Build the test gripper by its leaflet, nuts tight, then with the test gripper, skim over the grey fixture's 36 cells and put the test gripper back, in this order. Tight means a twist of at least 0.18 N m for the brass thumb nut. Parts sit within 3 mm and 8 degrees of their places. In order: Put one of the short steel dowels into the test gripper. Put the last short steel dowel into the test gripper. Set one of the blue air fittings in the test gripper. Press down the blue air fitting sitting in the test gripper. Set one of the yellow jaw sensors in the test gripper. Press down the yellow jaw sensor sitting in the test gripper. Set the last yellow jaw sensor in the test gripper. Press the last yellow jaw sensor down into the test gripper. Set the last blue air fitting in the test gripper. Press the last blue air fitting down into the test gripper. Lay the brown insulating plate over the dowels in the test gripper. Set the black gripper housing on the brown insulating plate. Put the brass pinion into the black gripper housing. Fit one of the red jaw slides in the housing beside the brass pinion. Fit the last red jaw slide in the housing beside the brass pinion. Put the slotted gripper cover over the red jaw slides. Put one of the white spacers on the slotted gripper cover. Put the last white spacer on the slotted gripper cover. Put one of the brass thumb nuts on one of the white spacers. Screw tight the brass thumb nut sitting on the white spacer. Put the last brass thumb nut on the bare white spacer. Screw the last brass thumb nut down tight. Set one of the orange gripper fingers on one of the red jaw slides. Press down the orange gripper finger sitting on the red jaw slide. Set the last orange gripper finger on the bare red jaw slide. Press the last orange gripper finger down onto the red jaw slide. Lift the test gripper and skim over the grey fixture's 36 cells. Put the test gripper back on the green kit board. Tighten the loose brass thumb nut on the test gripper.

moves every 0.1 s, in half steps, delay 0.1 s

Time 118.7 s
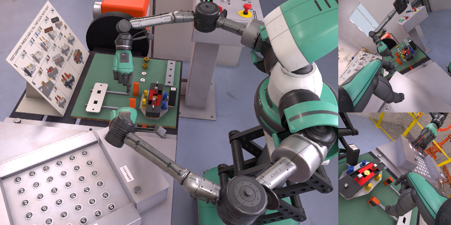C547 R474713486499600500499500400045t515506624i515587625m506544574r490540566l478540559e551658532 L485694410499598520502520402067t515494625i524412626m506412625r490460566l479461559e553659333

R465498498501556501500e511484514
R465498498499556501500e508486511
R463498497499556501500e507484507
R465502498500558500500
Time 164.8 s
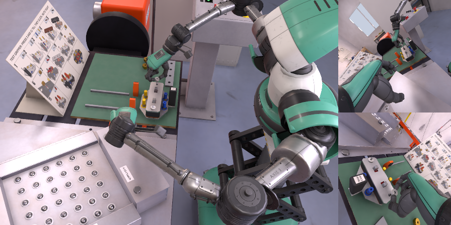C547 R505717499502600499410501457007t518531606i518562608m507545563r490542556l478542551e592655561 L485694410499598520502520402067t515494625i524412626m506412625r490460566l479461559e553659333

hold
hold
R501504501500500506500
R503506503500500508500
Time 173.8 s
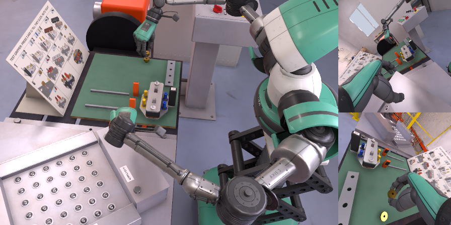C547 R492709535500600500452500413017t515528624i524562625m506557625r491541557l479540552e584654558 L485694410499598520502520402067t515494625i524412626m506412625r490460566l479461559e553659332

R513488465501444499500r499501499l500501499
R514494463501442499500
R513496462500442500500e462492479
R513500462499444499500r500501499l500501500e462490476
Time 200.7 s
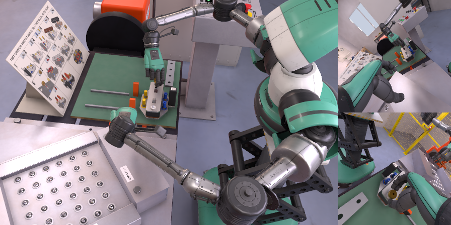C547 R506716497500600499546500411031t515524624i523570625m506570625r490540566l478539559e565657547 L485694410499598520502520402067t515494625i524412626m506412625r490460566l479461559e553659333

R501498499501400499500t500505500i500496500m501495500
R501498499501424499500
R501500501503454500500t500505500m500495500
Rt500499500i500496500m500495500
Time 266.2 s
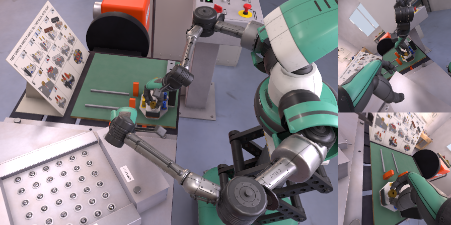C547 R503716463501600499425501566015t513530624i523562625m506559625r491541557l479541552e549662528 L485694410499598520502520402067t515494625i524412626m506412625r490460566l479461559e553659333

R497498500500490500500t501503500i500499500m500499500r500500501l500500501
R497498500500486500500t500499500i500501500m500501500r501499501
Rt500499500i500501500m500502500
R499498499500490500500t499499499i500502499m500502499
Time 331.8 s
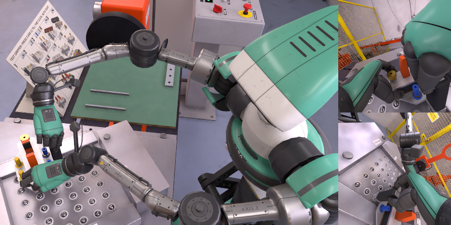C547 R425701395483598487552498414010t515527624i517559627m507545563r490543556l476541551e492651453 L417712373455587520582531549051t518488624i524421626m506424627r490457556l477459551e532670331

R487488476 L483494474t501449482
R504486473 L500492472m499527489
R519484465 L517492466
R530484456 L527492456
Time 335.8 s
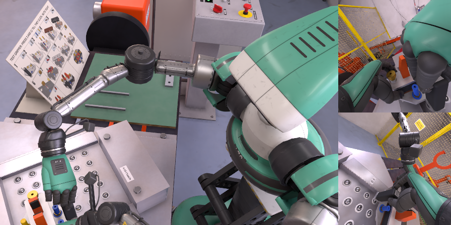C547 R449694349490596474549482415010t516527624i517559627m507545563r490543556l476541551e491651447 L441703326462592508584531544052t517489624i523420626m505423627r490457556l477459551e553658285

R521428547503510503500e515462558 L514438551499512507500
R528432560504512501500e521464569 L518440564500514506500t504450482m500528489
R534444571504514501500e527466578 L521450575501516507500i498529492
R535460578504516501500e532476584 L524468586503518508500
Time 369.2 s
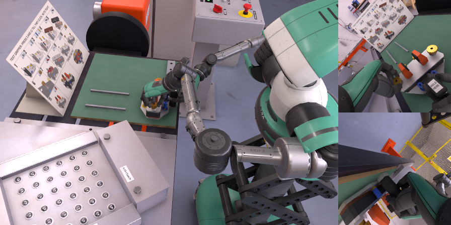C547 R519718477404516476529539413006t525530623i516555625m506546561r490543556l478542551e632679543 L503715463500600499592500462014t522469624i524438627m505441625r490460560l479460555e542664368

L504500504501524501500t492475490r500499497l500499498
Lt491475490i497520492l500499498
hold
Lt489475490r499499499l500499499
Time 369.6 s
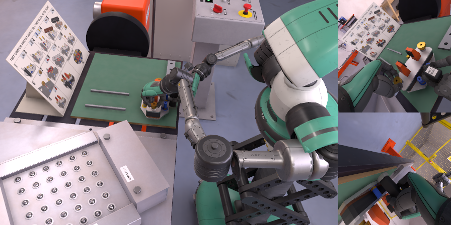C547 R519718477404516476529539413006t525530623i516556625m506546561r490543556l478542551e632679543 L503715463498600499586501449014t522469624i525438627m505442624r491459557l479459552e542665366

hold
Lt488475490r499499499l500499499
hold
Lt487475490i496519493r500499499
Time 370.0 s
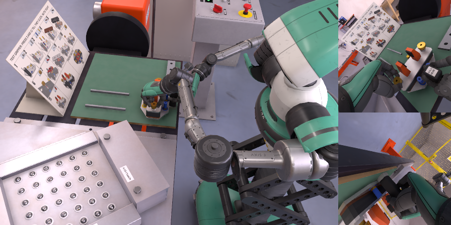C547 R519718477404516476529539413006t525530623i516556625m506546561r490543556l478542551e632679543 L503715463498600499586501449014t521469624i525438626m505441625r490458556l478458551e542665366

L504500504500500497500t495482494i497514495m500507497
L504500504500494497500t497493498i498505499m500503499
L503500503501488499500t502500500i499499500m500500499r500501500
L503500503501490499500t502501500i500498500m500499500
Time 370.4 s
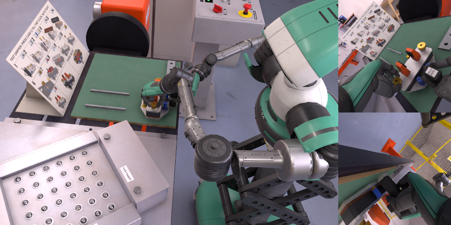C547 R519718477404516476529539413006t525530623i516556625m506546561r490543556l478542551e632679543 L503715463499600499588500452016t519470624i526438627m505441625r490457556l478458551e542665366

Lt502501500i500498500m500498500
L503500503500498500500t501502500i500498500m500498500
L501498501t499505500i499494499m501494500r500500502l500501501
L501490501t497509500i499491499m501488500r500501506l501502503
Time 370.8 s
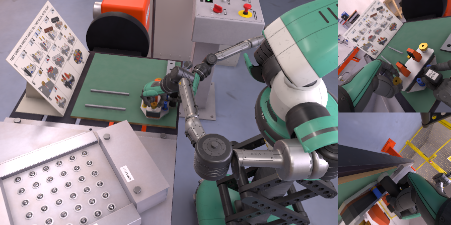C547 R519718477404516476529539413006t525530623i516556625m506546561r490543556l478542551e632679543 L503715463499600500589500455020t521472624i526435627m504438625r490459556l478458551e542665367

L501478501t496506500i499493499m502487500r500501505l501503504
L499464499500496500500t496503500m501493500l501501505
L497450494499490499500i499499500m501499500r500500502
R501498501 L499434479499482499500t498506500i499494500m500496500r500500502l500501503e499462496
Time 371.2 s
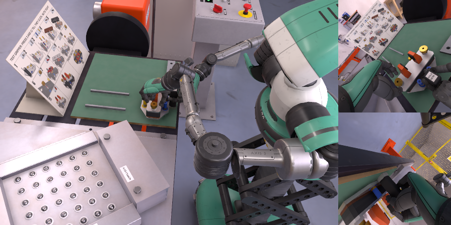C547 R519718477404516476529539413006t525530623i516556625m506546561r490543556l478542551e632679543 L503710463499600500590500456037t517479625i524427625m506425625r490460561l479461556e542662367

R501496501 L499426459500474500500t499511500i500489500m500490500r500500502l500501502e500456480
R500494500 L500430435500468500500t499511500i500490500r500500502l500500502e503462460
R500492500 L500440421500468500500r500500502
L500450424500472500500r500500502
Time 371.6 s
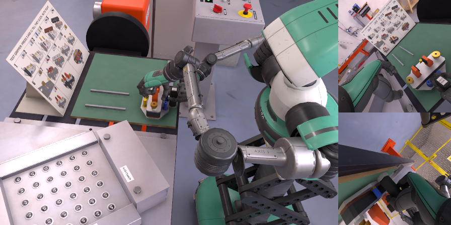C547 R519718477404516476529539413006t525530623i516556625m506546561r490543556l478542551e632679543 L503695453500600500597500475057t515489625i524417626m506417625r490460564l479461559e542654360

L500458435499478499500r500500502
R503500500 L500470452499486499500
R503502500 L502482470499492499500
R503502500 L500492486
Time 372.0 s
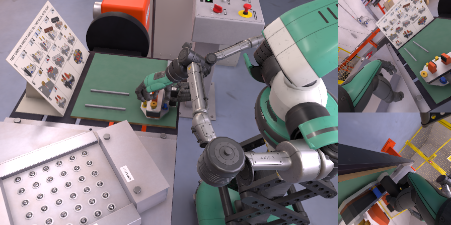C547 R519718477404516476529539413006t525530623i516556625m506546561r490543556l478542551e632679543 L503687441500600500599500489060t515491625i524416626m506416625r490460566l479461559e543651353

R500502500
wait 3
R499500501
R494500503
R492498503
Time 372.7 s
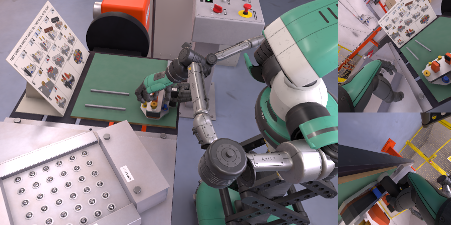C547 R519718477404516476529539413006t525530623i516556625m506546561r490543556l478542551e632679543 L503687440500600500599500489060t515491625i524416626m506416625r490460566l479461559e544651353

R489500503
hold
R493500501
R497500500
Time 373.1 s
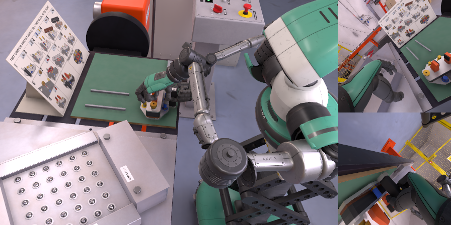C547 R519718477404516476529539413006t525530623i516556625m506546561r490543556l478542551e631679543 L503687440500600500599500489060t515491625i524416626m506416625r490460566l479461559e544651353

R501502499503500500500t498530488i506470484
R503502497t499511497i502489496m500500501
R504500499t500499500i500501500 L501498499
Ri500501500
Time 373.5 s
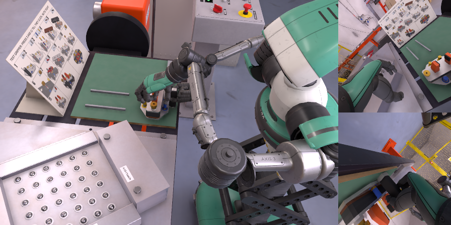C547 R519718477404515476528540413008t526528623i516556625m506546561r490543556l478542551e632679543 L503687440500600500599500489060t515491625i524416626m506416625r490460566l479461559e543651353

Rt500499500i500502500
Rt500499500i500502500
Rt496496500i499509500m500500502r500499502l500499501
Rt492489501i499515500m500497504r500500504l501498504
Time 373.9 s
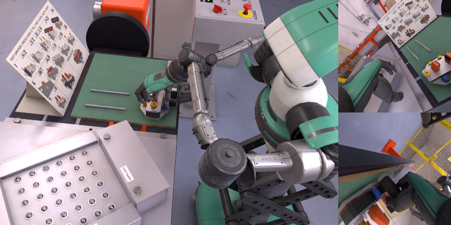C547 R520719477404516476529540413012t526526623i516559625m506546562r490543556l478542551e631678543 L503687439500600500599500489060t515491625i524416626m506416625r490460566l479461559e543651353

Rt489485500i499516500m500498508r500499504l500499503
Rt493491501m500499505l501498505
Rt497499500m500500509r501497504l500500503
R501498499500500497500t499504500m500500508r500498504l500500503
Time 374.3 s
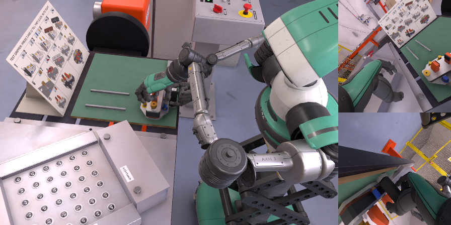C547 R520719477404516476529540413032t516513624i515576625m506544568r490542561l478540556e632678543 L503686440500600500599500489060t515491625i524416626m506416625r490460566l479461559e544651353

R506496500500500494500m500500508r500499505l501500502
R506490500499500487500m499501506r500500502l501500501
R507484499499500482500m499500505r500500502l501500501
R506478497497500475500l500499501
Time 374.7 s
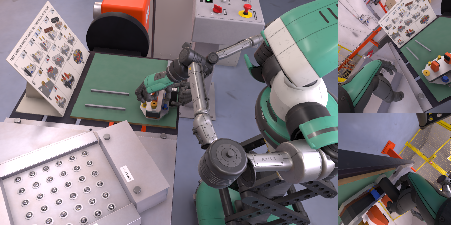C547 R522717477406523475532538413029t515517624i515577625m506544576r490540565l479540558e631674544 L503687439500600500599500489060t515491625i524416626m506416625r490460566l479461559e544651353

R504472499497502469500m500499500
R504466501497502466500t499502500
R503462503499500465500m501500497
R500460508497500463500
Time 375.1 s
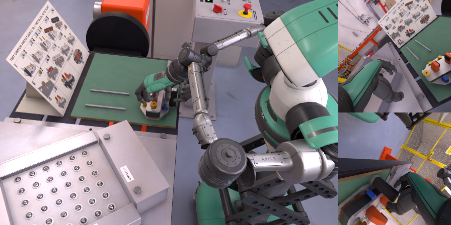C547 R523712477413543476539528412029t515516624i515577625m506543577r490540566l478539559e626668547 L503687440500600500599500489060t515491625i524416626m506416625r490460566l479461559e543651353

R499456513497500463500t499502501m500500498
R499454518497500463500t500500501
R501454521497500463500
R503456523496500465500
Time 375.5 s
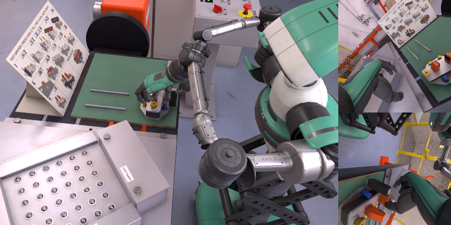C547 R524703480429565474545515412027t515518625i515577625m506543575r490540566l478539559e618666549 L503687439500600500599500489060t515491625i524416626m506416625r490460566l479461559e544651353

R501460521496500467500t500500499
R501464518497500472500
R501470516499502476500
R501480513500502483500
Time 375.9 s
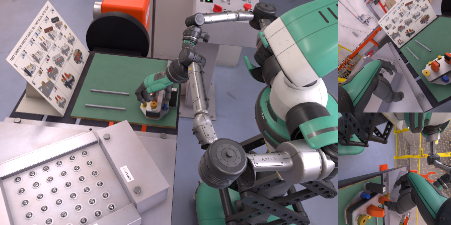C547 R525696484445579473547502412027t515518624i515577625m506543575r490540566l478539559e612664550 L503687440500600500599500489060t515491625i524416626m506416625r490460566l479461559e544651353

R500486508500500489500
hold
R499498501
hold
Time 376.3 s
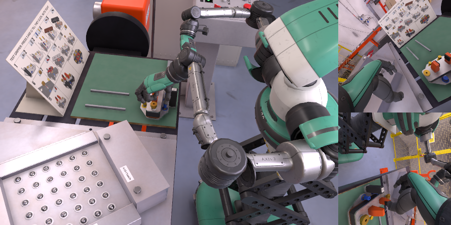C547 R525693486451583473547499412027t515518624i515577625m506543575r490540566l478539559e609663551 L503687439500600500599500489060t515491625i524416626m506416625r490460566l479461559e544651353

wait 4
R499502501
hold
hold
hold
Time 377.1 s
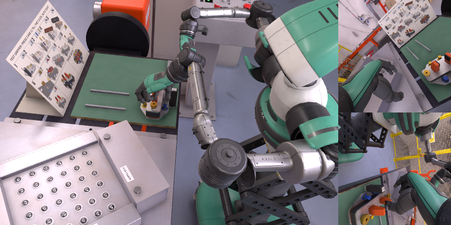C547 R525694486451583473547499412027t515518624i515577625m506543575r490540566l478539559e609663551 L503687440500600500599500489060t515491625i524416626m506416625r490460566l479461559e544651353

hold
hold
hold
hold
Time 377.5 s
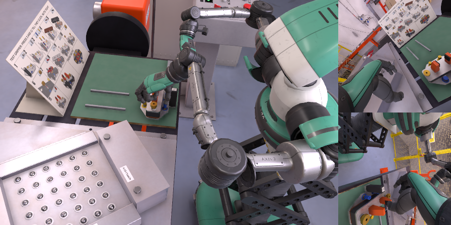C547 R525694486451583473547499412027t515518624i515577625m506543575r490540566l478539559e609663551 L503687440500600500599500489060t515491625i524416626m506416625r490460566l479461559e544651353

hold
hold
hold
hold
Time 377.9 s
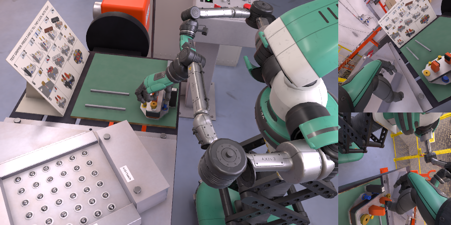C547 R525694486451583473547499412027t515518624i515577625m506543575r490540566l478539559e609663551 L503687440500600500599500489060t515491625i524416626m506416625r490460566l479461559e544651353

done
